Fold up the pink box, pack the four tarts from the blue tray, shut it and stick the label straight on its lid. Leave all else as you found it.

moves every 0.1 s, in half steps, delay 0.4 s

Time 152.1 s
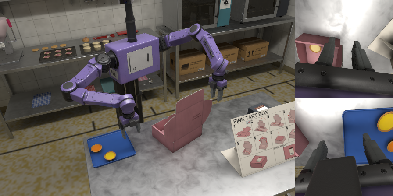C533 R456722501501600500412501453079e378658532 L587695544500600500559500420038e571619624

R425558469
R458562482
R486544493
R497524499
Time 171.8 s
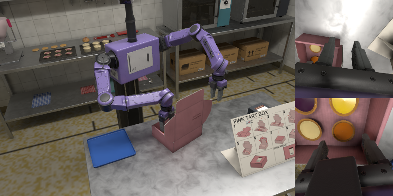C533 R513730531501600500438500422062e429679527 L587695544500600500559500420038e570619624

R430440409500436500500e445478491
R435444405498436501500e453482494
R445446402498436501500e467484496
R464450397499436503500
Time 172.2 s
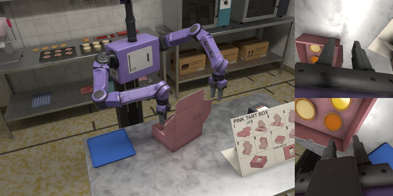C533 R506715522500600500472500404038e424672523 L587695544500600500559500420038e571619624

R484452392501434502500e516470492
R502454388501434502500
R517456386500436500500e556460493
R519462400497446499500
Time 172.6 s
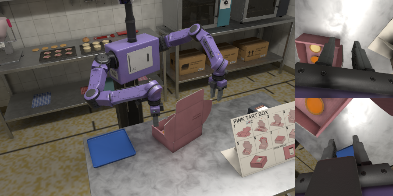C533 R496705506501600500510500401038e415668522 L587695544500600500559500420038e570619624

R519470423497460499500
R512482455497476499500
hold
hold
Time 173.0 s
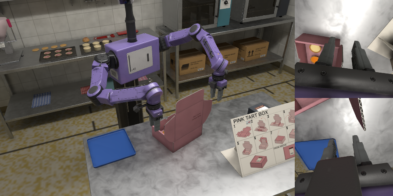C533 R496698486500600501547501412038e421663520 L587695544500600500559500420038e570619624

hold
hold
hold
R500500500
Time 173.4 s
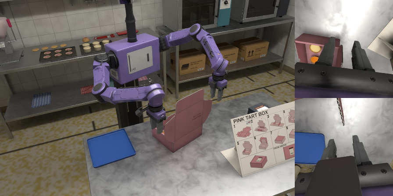C533 R498695479500600501559501419038e428660520 L587695544500600500559500420038e570619624

R512500507 L488500493
R535500523 L465498477
R556500538501498502500 L447498463503500501500
R563500543e546498509 L440500458
R554500539e540502510 L449500462
R540500528 L462500472
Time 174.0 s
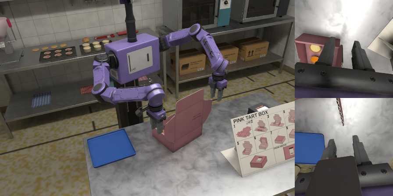C533 R499695479500600500559500419038e429659521 L586695543500600500559500420038e570619623

R524498517 L477500484
L488500493
R502498504499500498462 L495500498497500499462
hold
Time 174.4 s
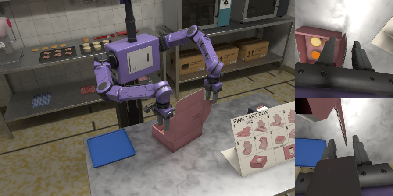C533 R508695485499600501560501420038e435659522 L578695537499600501559501420038e565620617

L500498500500500500500
hold
Le510512502
R500500500 Le523526507
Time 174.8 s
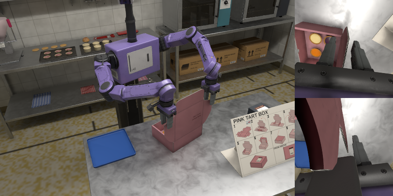C533 R511695488499600500560501420023e437659522 L575695535500600501559501420020e564620616

Le533538513
Le535548512
L500502500e532554511
Le529560510
